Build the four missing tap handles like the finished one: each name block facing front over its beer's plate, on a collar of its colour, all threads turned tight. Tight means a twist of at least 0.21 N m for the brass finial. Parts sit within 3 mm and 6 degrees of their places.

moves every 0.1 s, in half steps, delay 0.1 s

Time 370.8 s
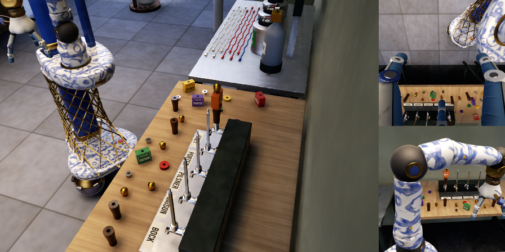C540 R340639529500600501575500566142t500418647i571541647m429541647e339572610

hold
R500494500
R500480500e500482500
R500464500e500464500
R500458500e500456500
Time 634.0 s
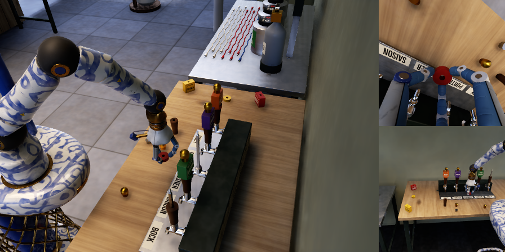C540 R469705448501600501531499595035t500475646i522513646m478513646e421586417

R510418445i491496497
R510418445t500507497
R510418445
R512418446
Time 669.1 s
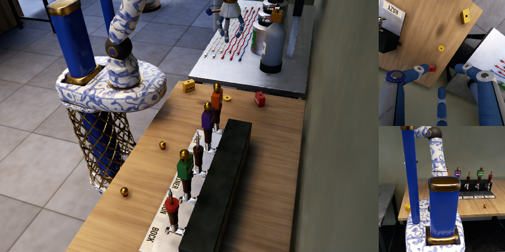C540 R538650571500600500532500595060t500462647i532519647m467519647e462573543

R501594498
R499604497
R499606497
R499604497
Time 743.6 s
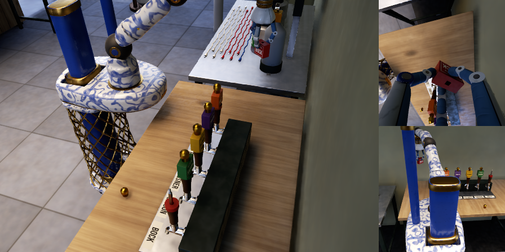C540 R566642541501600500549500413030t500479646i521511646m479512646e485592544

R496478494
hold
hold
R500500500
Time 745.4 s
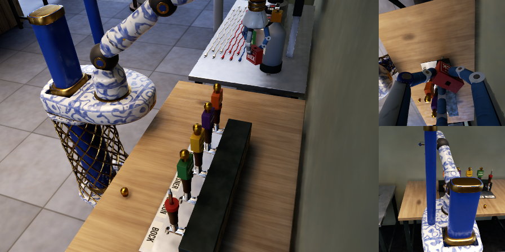C540 R554638517500600500551500414030t500479646i521511646m479512646e474593520

B493449499
B493446500
B493444500
B493443499
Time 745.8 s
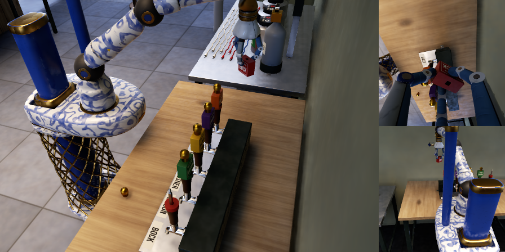C540 R543638496500600500550500414030t500479646i521511646m479512646e464593500

B493443499
Rt500505498i487496494m513497494 B492441499
B492440499
B492441499
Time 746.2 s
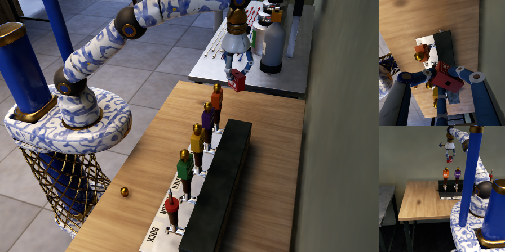C540 R532638473500600500550500414030t500479646i521512646m480512646e452593476

B492442500
Ri487496495m512496495 B493443500
B493444499
B493446499
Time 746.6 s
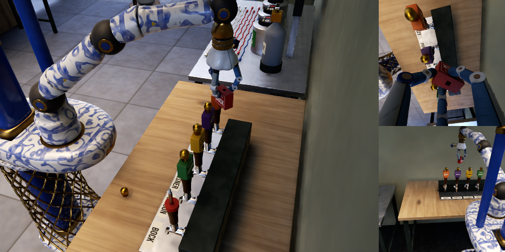C540 R519638449500600500550500413030t500479646i521512646m480512646e440593453

B493449499
B494452499
B494454500
B494458500
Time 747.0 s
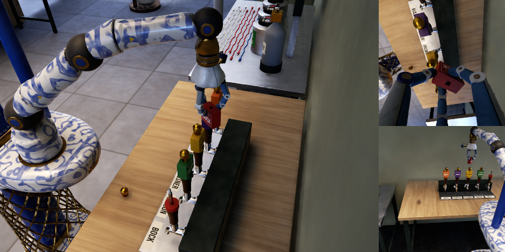C540 R509638428500600500550500413030t500479646i521512646m480512646e429592432

B495462499
B496466499
B496470500
B496475500
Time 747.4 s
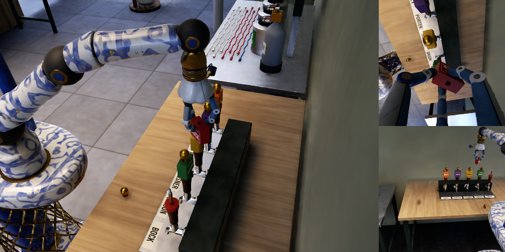C540 R501638412500600500550500413030t500479646i521512646m480512646e421592416

B497479500
B498484500
B499489500
B500495500
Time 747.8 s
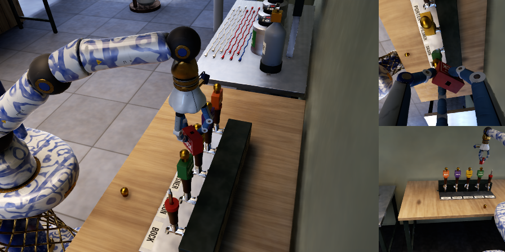C540 R496638403500600500550500413030t500479646i521512646m480512646e417592408

hold
hold
hold
hold
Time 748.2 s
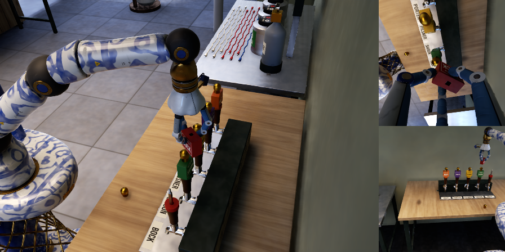C540 R496638402500600500550500413030t500479646i521512646m480512646e416593407

hold
hold
R497500496500492500500t500504499i486497495
R496500494500484500500
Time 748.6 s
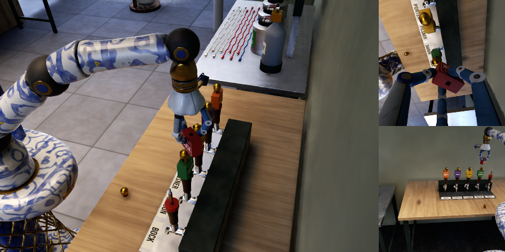C540 R496638402500600500551500414030t500479646i521512646m480512646e416593407

R494500489500476500500
R493500486500470500500m512496496
R492500483500466500500
R492502483500464500500
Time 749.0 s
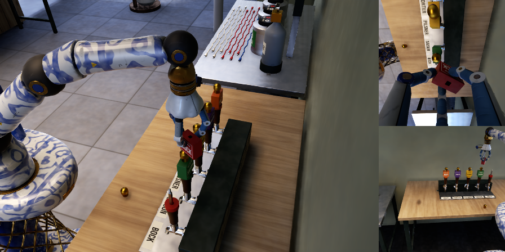C540 R495638399500600500567500426030t500479646i520512646m479513646e415591405

R492502483498466499500
R492502485498466499500m513496494
R491502487500466500500
R492502483500466500500m513496495
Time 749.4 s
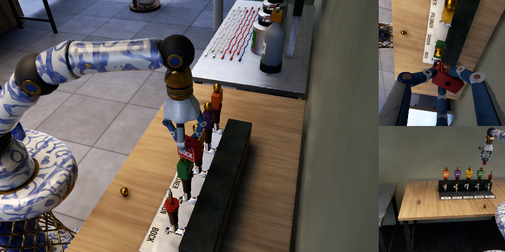C540 R493639396500600500584500446030t500479646i520513646m479512646e413589403

R492502483500464500500
R493502486500464500500
R493502486500466500500
R492502485500466500500
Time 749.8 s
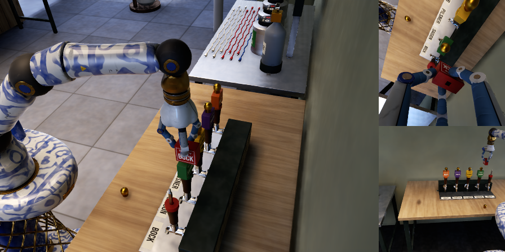C540 R491639393500600500596500471030t500479646i520513646m479513646e411588400

R492502485498466499500
R492502483498466499500
R492504483499466502500m513497495
R493504486500464500500
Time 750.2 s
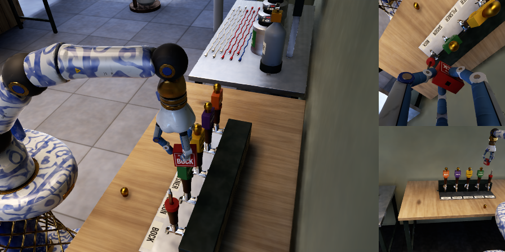C540 R490640389500600500600500498030t500479646i520513646m479513646e409586398

R493502486500464500500
R492502485500466500500
R492504485500466500500
R492504483498466499500
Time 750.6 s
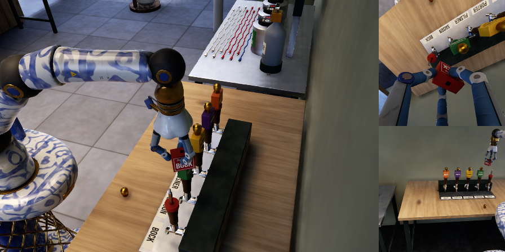C540 R488641385500600500596500528030t500479646i520513646m479513646e407585395

R493502486498466499500
R493502486500466500500
R492504483500464500500
R492504485500464500500
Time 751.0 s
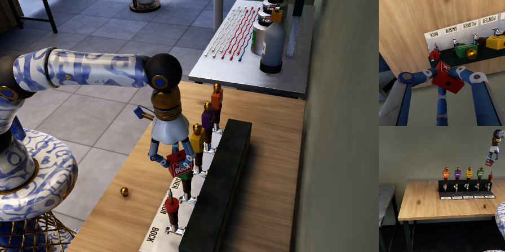C540 R487642382500600500587500550030t500479646i520513646m479513646e406585393

R492502485500466500500
R493502486500466500500
R494504484500466500500
R492506485498466499500
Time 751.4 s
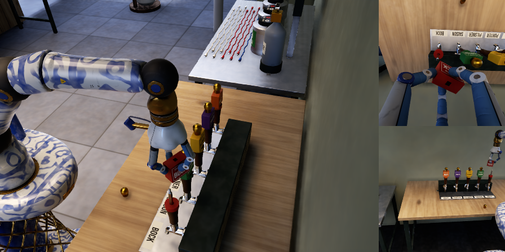C540 R485643379500600500570500572030t500479646i520513646m479513646e404584391

R492504485498464499500
R492502485500464500500m513497495
R494506484499466502500
R493504486499468502500
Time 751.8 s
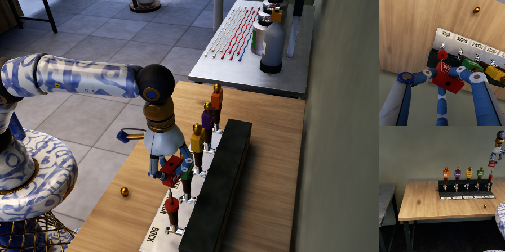C540 R483644376500600500548500588030t500479646i520513646m479513646e403584388

R494502490500476500500
R495502491500484500500
R500500496500492500500
hold
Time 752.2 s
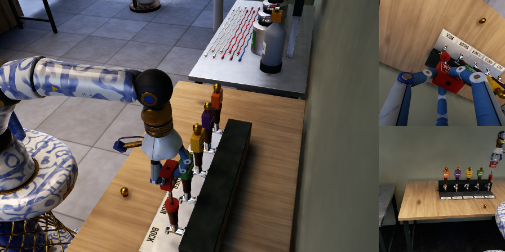C540 R482645373500600500532500595030t500479646i520513646m479513646e402584387

R499498502
hold
hold
hold
R496514498500492500500
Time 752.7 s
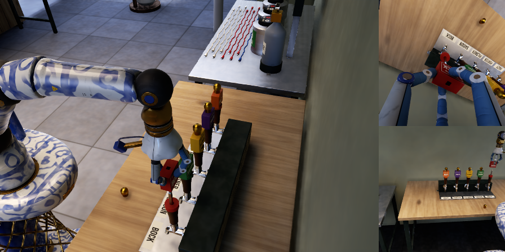C540 R482645374500600500532500595030t500479646i520513646m479513646e402584387

R492528498500486500500
R492532498
R496530498500496500500
R498528499
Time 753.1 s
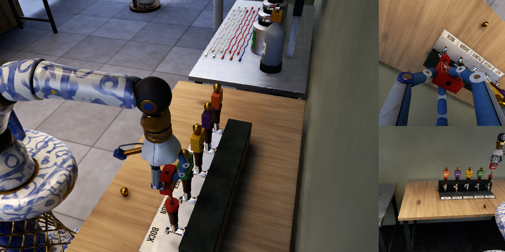C540 R481650373500600500526500596030t500479646i520513646m479513646e401584386

R500528500
R500532500
R500538500
R502542501i487495494
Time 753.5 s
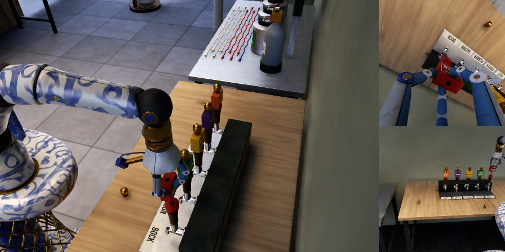C540 R481657373500600500525500597030t500479646i520513646m479513646e401584385

R502542501e503508488
R500534500e501506489
R498524499t500502499i490497496m510498497e501504494
R500512500t500501500i497499499m503499499
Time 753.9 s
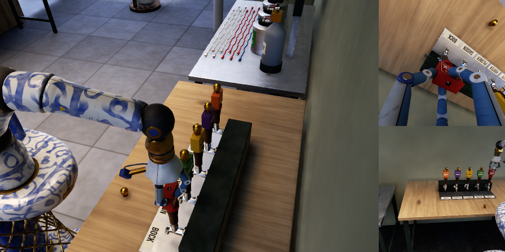C540 R481666373500600500525500597030t500480646i520512646m479513646e402586383

Rt500499500i501500500m499500500
Rt500499500i501501500m499501500
Rt500498500i501501500m499501500
Rt500497500i502501500m498501500
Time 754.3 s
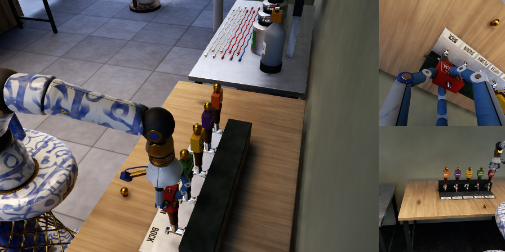C540 R481667373500600500525500597033t500478646i522513646m477514646e403586383

Rt500493500i505503500m495503500
Rt500493500
Ri502501500m497501500
Rt500497500i501500500m500499500
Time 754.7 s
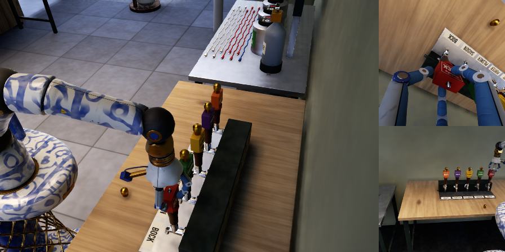C540 R481667373500600500525500597045t500471646i526516646m473516647e403586383

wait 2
Rt500497500i503501500m498502500
Rm497502500
hold
Ri501501500
R500486500
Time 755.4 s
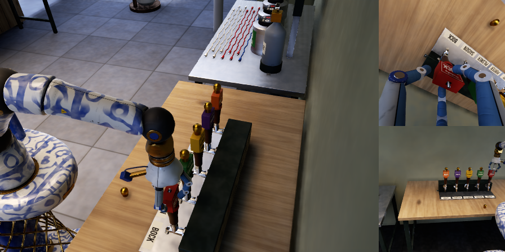C540 R481667373500600500525500597050t500467646i529516646m471517646e403586383

R499464502
R487448514
R469442532
R452462550
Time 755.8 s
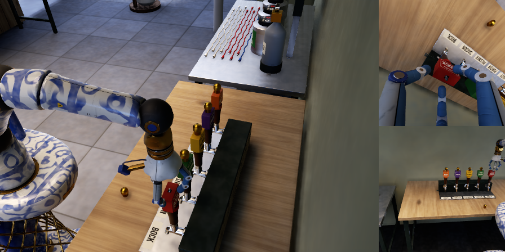C540 R479659376500600500525500597051t500467646i529517646m471517647e398581386

R439498564500500500500
R436532565
R441558560
R447570557t500502499i497498499m503498499
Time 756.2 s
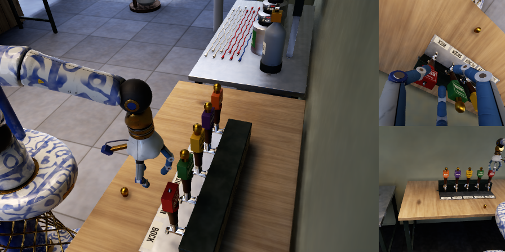C540 R468659387501600500525500597051t500467646i529517646m471517646e389574391

R450574554t500505499i493496498m507496498
R450574554t500501500i498499500m502499500
R450576554t500503500i496497499m504497499
R451576552500498500500t500498501i503502501m497501501
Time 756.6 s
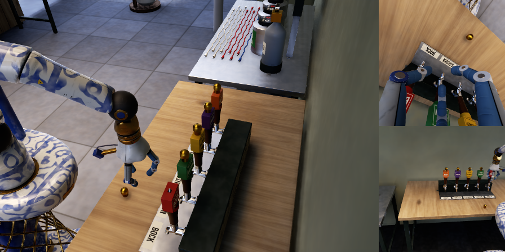C540 R456676400500600500525500597042t500470646i525514645m475515645e386571395

R449576551
R449576551
R450576554i501501501m499501501
R451576552t500501500
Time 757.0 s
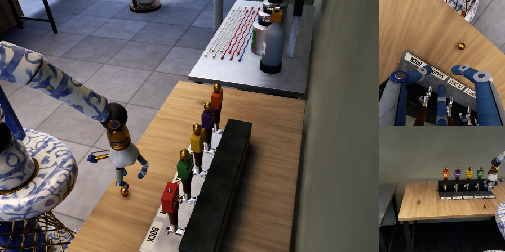C540 R445693412500600499524500597047t500468646i527516646m473515646e389572399

R451576552
R459564545
R469546534
R479528521
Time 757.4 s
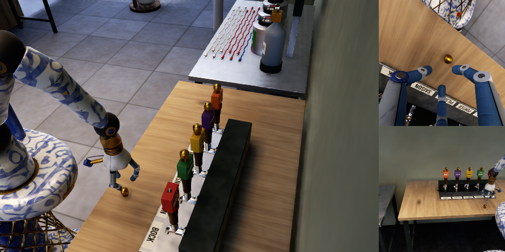C540 R435709423500600499524500597047t500469646i527516647m473516647e398576405

Rt500499500
hold
hold
R500500500
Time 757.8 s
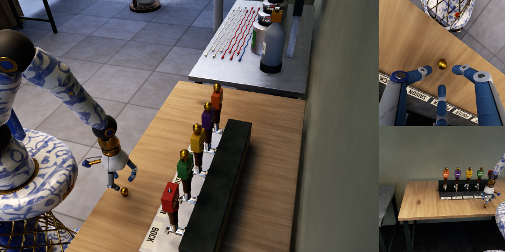C540 R432713425500600500524500597047t500469646i527516647m473516647e400577408

hold
hold
R499520502t500503500i497498500m503498500
R499542502t500502500i497498499m504498499
R499552502t500506498i492495497m508495497
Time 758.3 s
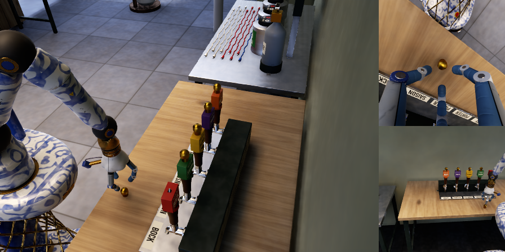C540 R432715426500600500524500597046t500469646i527516647m473516647e402578408

R499552502t500501500i499499500m501499500
R500540500t500503499i496498499m504498499
R501526498500500500500t500499501i502501501m497502501
R501512498m498501501
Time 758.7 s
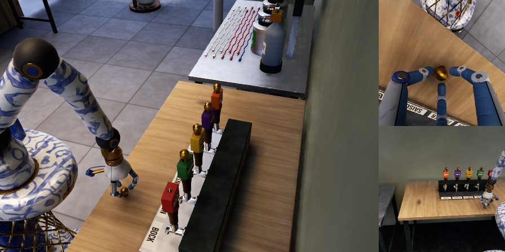C540 R432726426500600500524500597036t500473646i522513646m478513646e411586413

R500504500i502501501
hold
hold
Rt500502500i498499500m503499500
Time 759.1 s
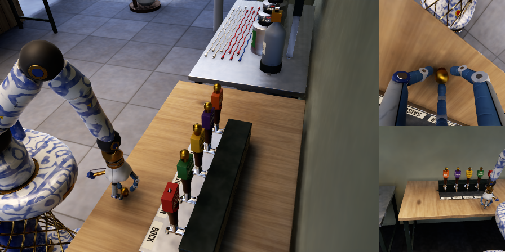C540 R432727426500600500524500597040t500472646i524514646m476514647e411586414

Rt500505500i496498500m505498500
Rm505497500
Rt500505500i496498500m505497500
Rt500505500i496498500m505497500
Ri496497500m505497500
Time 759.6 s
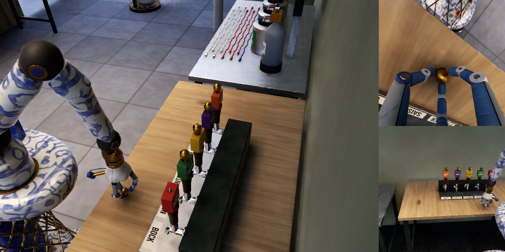C540 R432727426500600500524500597030t500477646i520512646m481511647e411586414

Rt500505500i496497500m500500499
Rt500501500i499499500m502498499
Rt500504498i495497497m506496497
Rt500507497i491495495m512493495
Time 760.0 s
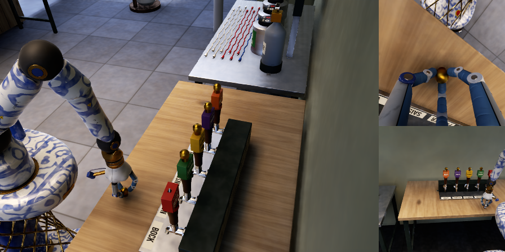C540 R432727426500600500524500597025t500480647i518511647m482511647e411586414

R500496500t500506497i493496496m510494496
R500478500m508495496
R502458496500498500500
R515438483500494500500
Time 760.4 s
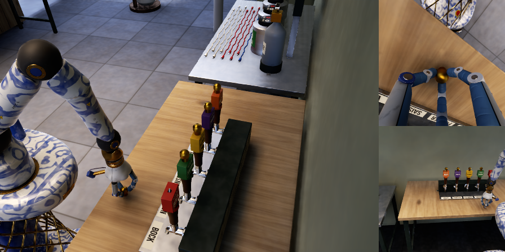C540 R432725426500600500524500597024t500480646i517510646m483510647e410585413

R530424470500488500500i492496497m508495496
R538420461500484500500t500507497i491496496m510494495
R542420458502482501500t500508497i490495496
R545422457502480501500i490495495m511493494
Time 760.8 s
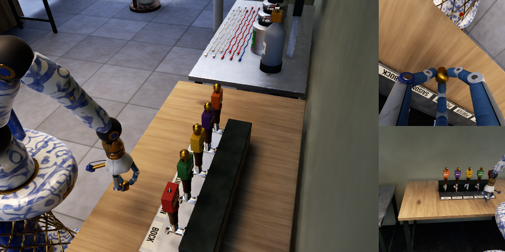C540 R438710420500600500516500599023t500480646i517510646m483510647e399577401

R545424455500480500500
R545422457500480500500t500508496
R546422458500482500500m511493495
R545424457500482500500
